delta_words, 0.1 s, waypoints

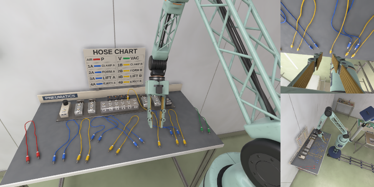R 120 608 608, 2 84 -54, 99 4 11, 45. Base. Camera 721, 3 56 83, 100 -5 0

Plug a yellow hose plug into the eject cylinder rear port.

R right 18 down 48 near 24 tipnear 16 ccw 1 tipright 4 B500501500
